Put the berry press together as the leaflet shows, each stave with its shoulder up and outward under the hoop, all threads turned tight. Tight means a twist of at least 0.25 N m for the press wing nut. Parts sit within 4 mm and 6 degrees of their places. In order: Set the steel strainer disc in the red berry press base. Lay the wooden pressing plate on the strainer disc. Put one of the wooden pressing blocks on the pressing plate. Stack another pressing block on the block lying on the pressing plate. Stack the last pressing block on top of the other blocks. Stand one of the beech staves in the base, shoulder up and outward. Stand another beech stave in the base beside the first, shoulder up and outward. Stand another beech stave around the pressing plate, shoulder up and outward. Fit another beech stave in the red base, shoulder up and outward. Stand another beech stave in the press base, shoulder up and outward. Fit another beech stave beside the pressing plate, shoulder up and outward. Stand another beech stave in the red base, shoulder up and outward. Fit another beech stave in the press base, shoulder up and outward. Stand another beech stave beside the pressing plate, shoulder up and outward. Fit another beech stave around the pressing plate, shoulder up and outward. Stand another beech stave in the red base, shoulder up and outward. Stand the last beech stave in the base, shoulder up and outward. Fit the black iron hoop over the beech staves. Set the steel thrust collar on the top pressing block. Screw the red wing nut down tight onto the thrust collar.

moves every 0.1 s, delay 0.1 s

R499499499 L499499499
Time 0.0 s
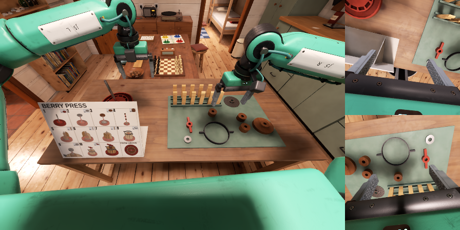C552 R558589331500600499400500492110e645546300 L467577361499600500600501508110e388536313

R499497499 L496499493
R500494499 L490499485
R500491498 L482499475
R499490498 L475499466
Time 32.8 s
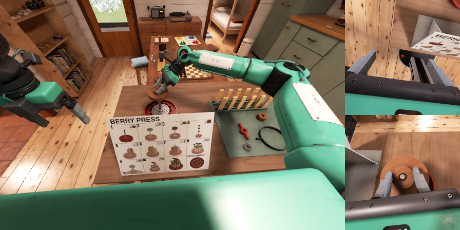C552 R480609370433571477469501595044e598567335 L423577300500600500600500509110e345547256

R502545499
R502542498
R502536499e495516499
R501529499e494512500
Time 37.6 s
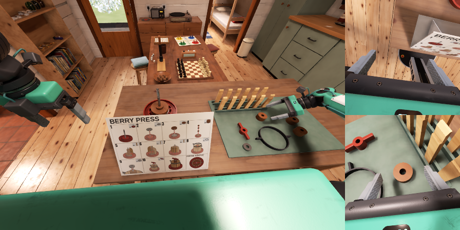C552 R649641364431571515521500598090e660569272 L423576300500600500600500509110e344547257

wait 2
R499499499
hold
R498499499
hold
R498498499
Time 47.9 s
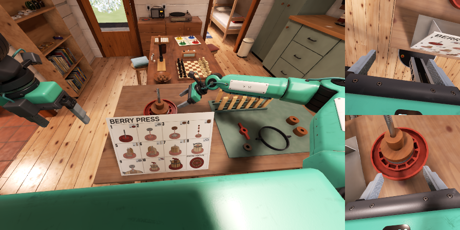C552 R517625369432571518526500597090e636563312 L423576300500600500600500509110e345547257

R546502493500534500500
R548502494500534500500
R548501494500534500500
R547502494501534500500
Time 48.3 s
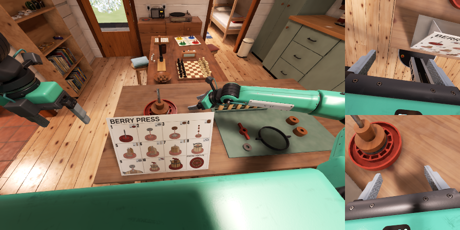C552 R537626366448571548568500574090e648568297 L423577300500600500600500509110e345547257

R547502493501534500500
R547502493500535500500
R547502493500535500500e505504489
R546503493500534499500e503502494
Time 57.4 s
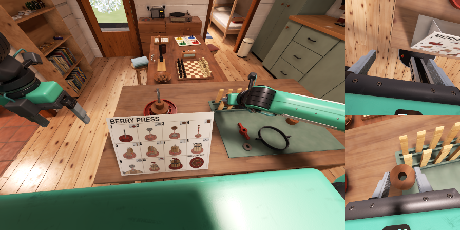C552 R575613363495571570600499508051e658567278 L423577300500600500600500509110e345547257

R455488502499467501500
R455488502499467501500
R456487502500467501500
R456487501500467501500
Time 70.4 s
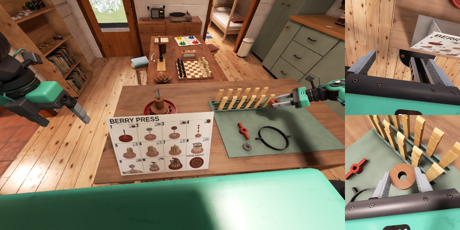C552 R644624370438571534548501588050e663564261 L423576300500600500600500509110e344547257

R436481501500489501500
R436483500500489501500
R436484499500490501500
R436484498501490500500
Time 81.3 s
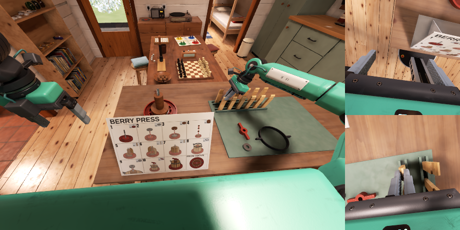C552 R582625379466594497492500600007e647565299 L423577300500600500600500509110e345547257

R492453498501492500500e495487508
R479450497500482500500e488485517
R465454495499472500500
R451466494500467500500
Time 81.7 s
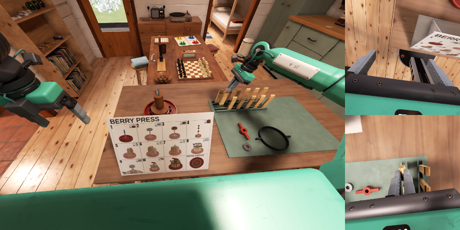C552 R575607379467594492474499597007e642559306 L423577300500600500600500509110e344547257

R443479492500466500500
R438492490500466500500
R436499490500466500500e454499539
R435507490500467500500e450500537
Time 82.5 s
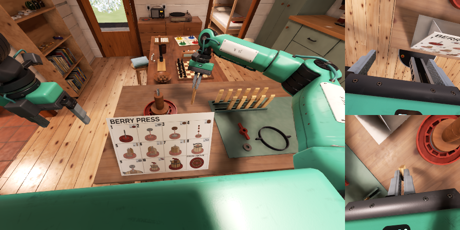C552 R525605372489594468406500533007e603560334 L423577300500600500600500509110e345547256

R451519494500479501500
R460517495501486500500
R468515497501492500500
R478513499
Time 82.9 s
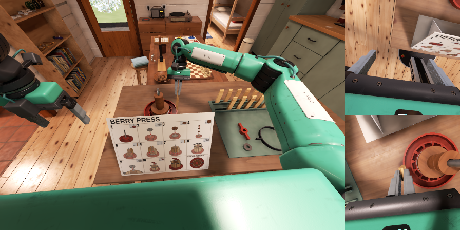C552 R505613369498594466400500507007e585563339 L423577300500600500600500509110e345547256

R487510499500499501500
R495505500
R499501499
hold
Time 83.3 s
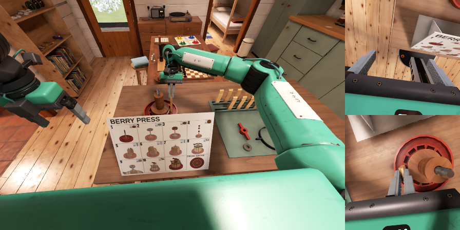C552 R500617369498594466400500505007e582565340 L423577300500600500600500509110e345547256

hold
hold
hold
R502499499
R503499500
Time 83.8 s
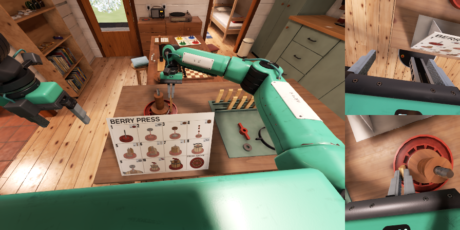C552 R500617369498594466400500505007e582565340 L423577300500600500600500509110e345547256

hold
hold
hold
R499500500
R497501500
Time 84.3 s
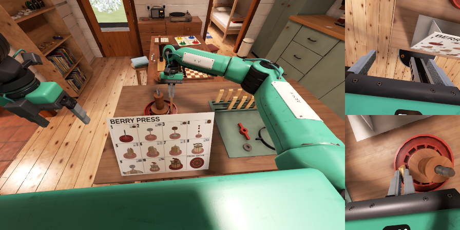C552 R500617370498594466400500505007e582565340 L423577300500600500600500509110e345547256

R497503500
R499505500
R501506499
R502507499
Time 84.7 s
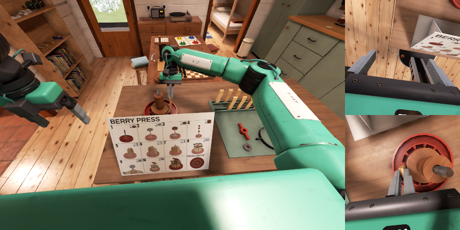C552 R499619370498594466400500505007e581566340 L423577300500600500600500509110e345547256

R501508499
R501509499
R501508499
R501507499
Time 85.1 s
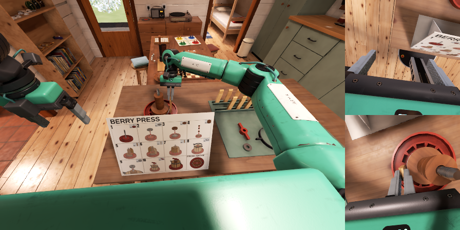C552 R499623370498594466400499505007e581567340 L423577300500600500600500509110e345547256

R501505499
hold
R501501499
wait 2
R501501499500500500515
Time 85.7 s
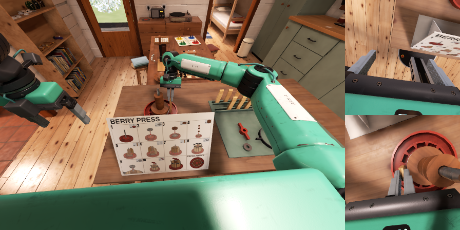C552 R499624370498594466400500505007e580569340 L423577300500600500600500509110e345547257

hold
hold
hold
R502493498
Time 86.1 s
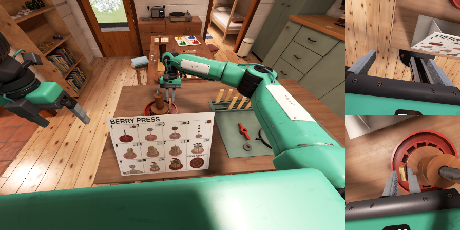C552 R499625370498594466400500505022e580569340 L423577300500600500600500509110e345547256

R501483498
R507473501500502500500
R518468504500505500500
R533469507500513500510
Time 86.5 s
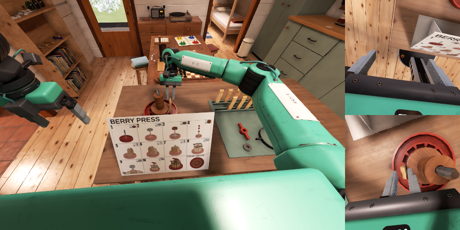C552 R501617371498594466400500507022e584564340 L423577300500600500600500509110e345547256

R547474509500522500500
R555481511500529500500
R558488511500531500500e553494481
R558493512500532500500e551495478
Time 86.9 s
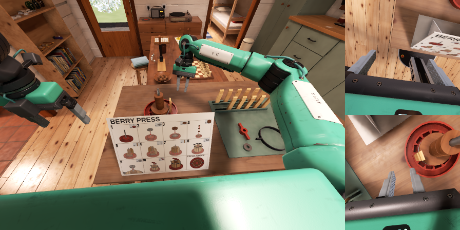C552 R517608375488594468406500534032e599562336 L423577300500600500600500509110e345547257

R559496512500532499500
R560499513500532499500
R561502514500531500500
R561505515500531500500
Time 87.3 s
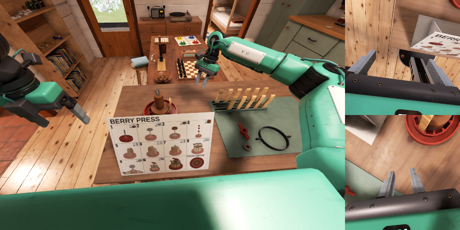C552 R541607380476594477432500573032e620560325 L423577300500600500600500509110e345547256

R559509516500530500500
R554512516500528500500e525502478
R547514517500525500500
R538514516500520500500
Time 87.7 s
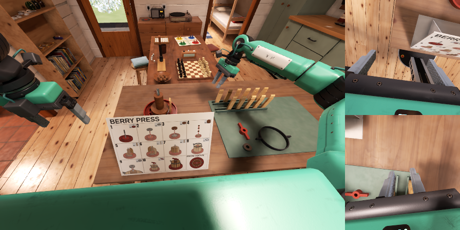C552 R568611389467594491474501597032e635562313 L423576300500600500600500509110e345547257

R529516515500513499500
R520514513501507499500
R512512510501503500500
R507507506
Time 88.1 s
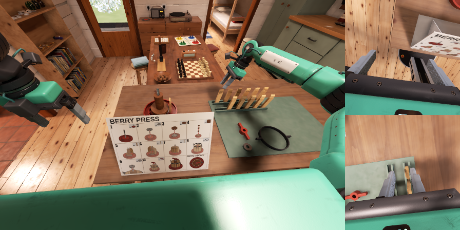C552 R579617395466594496491501600032e637564311 L423576300500600500600500509110e345547257

R503502502
hold
hold
hold
R500499499500501500500
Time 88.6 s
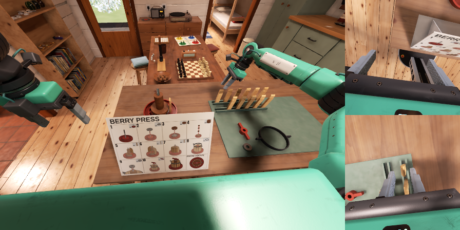C552 R580619397466594497491500600032e636565312 L423576300500600500600500509110e345547257

R499499499
hold
hold
R499499499
hold
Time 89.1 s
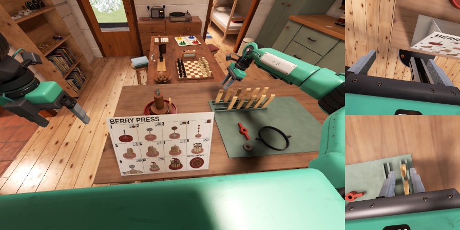C552 R580619397466594497492500600032e636565312 L423576300500600500600500509110e345547257

R500500499
R500505499
R500510499500499500494
R500514499
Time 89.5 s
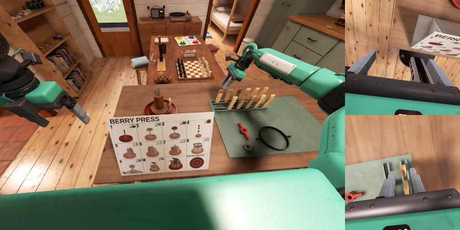C552 R580620397466594497492500600032e636566312 L423576300500600500600500509110e345547257

R500516499500500500490
R500514499
R500510499
R500507499
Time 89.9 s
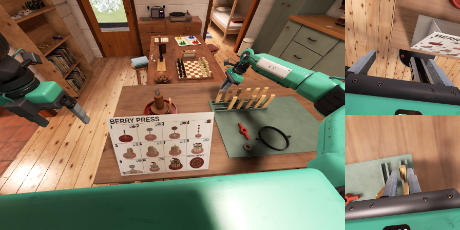C552 R580626397466594497492501600022e636568312 L423576300500600500600500509110e345547257

R500504499501500500478
hold
hold
hold
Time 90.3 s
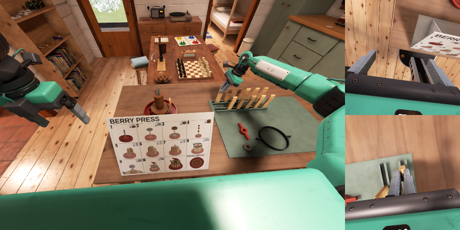C552 R580628397466594497492500600007e636569312 L423576300500600500600500509110e345547257

R501497499
R500489499
R500478499
R498465498500499500500
R494457496500497500500
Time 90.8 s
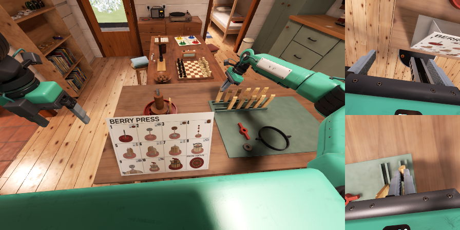C552 R580623397466594497491500600007e636566312 L423576300500600500600500509110e345547257

R481455489500492500500e496481505
R467459479500487500500
R456470472500484500500
R451480469499483500500
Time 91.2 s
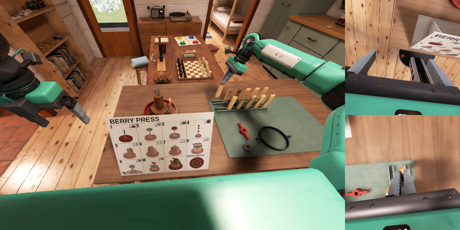C552 R571605391467594493478499598007e635559313 L423576300500600500600500509110e345547257

R448489468499482501500
R446495468500481501500
R445500469500481501500
R444503471500482500500e474501521
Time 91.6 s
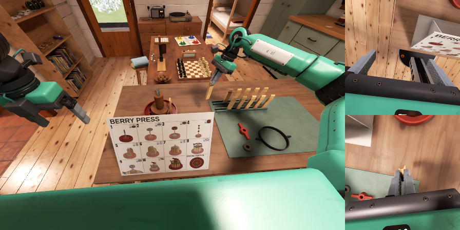C552 R548602378470594484453500588007e628559319 L423577300500600500600500509110e345547257

R444506473499482500500e470501523
R444509474500481500500e465503524
R445512476500481500500e461505524
R446513480500482500500
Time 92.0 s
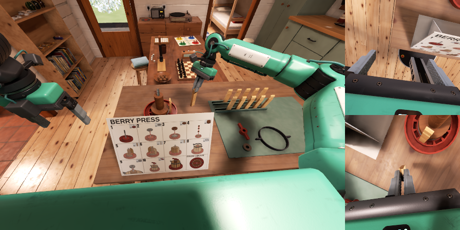C552 R525605366476594476431500572007e615560329 L423577300500600500600500509110e345547257

R450514485500485501500
R456515489500487501500
R465515494500492501500
R472514497500496500500
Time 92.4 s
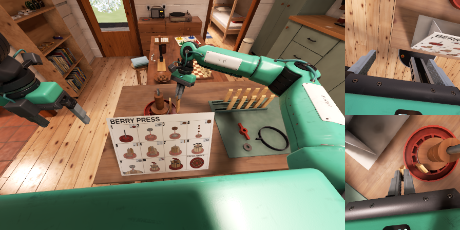C552 R505612360481594471417501556007e599564336 L423577300500600500600500509110e345547257

R481511501
R489509502
R496505502
hold
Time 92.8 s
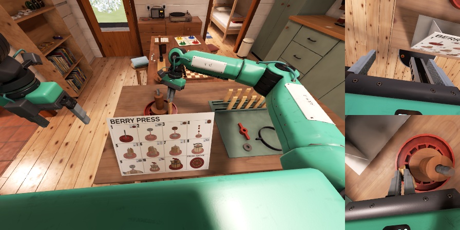C552 R497617361482594471416501554007e593566337 L423577300500600500600500509110e345547256

hold
hold
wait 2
R503499499
hold
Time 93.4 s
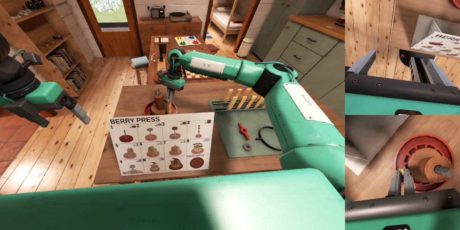C552 R497617361482594471416501554007e593566337 L423577300500600500600500509110e345547256

hold
hold
R497501500
R495503502
